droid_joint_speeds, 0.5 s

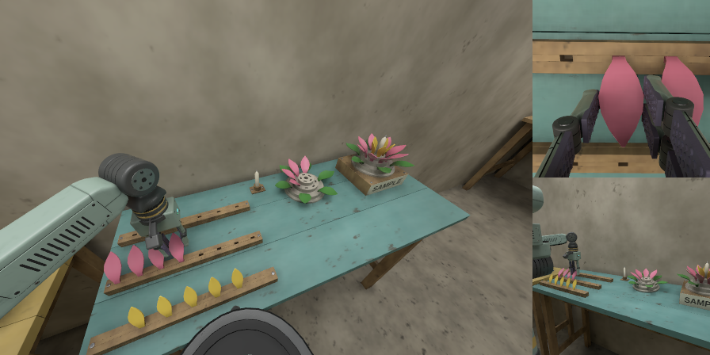R joints -93 98 75 129 74 97 135, 542 162 894, 0 0 -100, -12 99 0, 37. Torso joints 611. Base. Camera 238 -20 1349, 74 -18 -65, -24 -97 0

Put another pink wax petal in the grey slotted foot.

[0.08, 0.26, -0.31, -0.19, -0.37, 0.13, -0.22, 0.70, 0.001, 0.000, 0.000, 0.000]
